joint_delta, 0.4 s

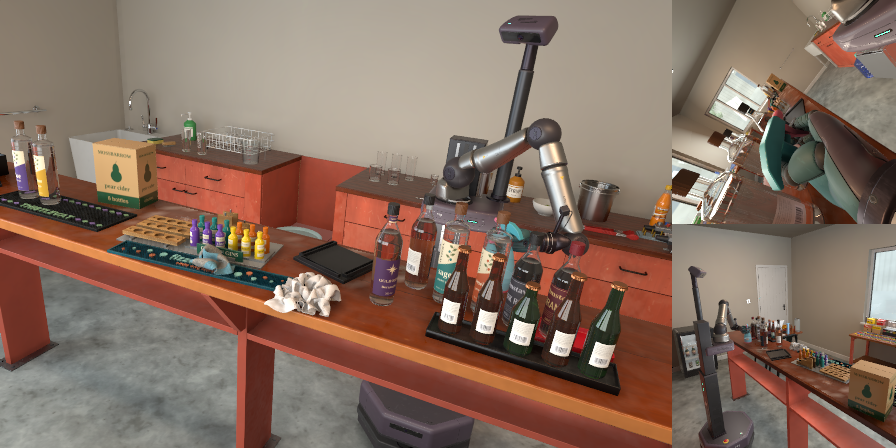R joints -59 56 -7 89 -54 104 -117, 451 186 190, 81 -58 0, -58 -81 -8, 18, tips 19 34 121, 21 68 123, 5 65 122, -12 70 122, -27 76 108. Torso joints 857. Base. Camera 1819 184 674, -88 -32 -35, -37 92 9

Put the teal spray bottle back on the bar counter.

R503517500490508493521485t501509497i500495500m500498500r500500500l500500500 B500500500
